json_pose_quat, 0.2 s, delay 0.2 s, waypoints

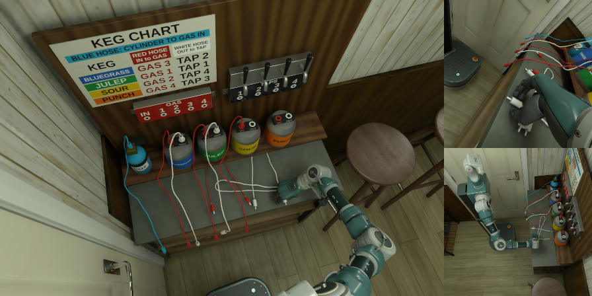R 430 -327 775, 0 1 -100, 6 100 1, 26, tips 15 26 124, 24 67 125, 6 67 126, -10 40 66, -22 39 59. Base. Camera 185 48 2057, 40 -14 -91, -34 -94 0
{"arm": {"position": [0.430, -0.327, 0.775], "rotation": [0.001, 0.031, 1.000, 0.005], "gripper": 0.026, "thumb": [0.015, 0.026, 0.124], "index": [0.024, 0.067, 0.125], "middle": [0.006, 0.067, 0.126], "ring": [-0.010, 0.040, 0.066], "little": [-0.022, 0.039, 0.059]}, "base": [0.000, 0.000, 0.000]}

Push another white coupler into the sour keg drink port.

{"arm": {"position": [0.429, -0.328, 0.773], "rotation": [0.000, 0.031, 0.999, 0.005], "gripper": 0.003, "thumb": [0.017, 0.045, 0.118], "index": [0.023, 0.057, 0.123], "middle": [0.006, 0.056, 0.121], "ring": [-0.010, 0.040, 0.063], "little": [-0.021, 0.039, 0.057]}}
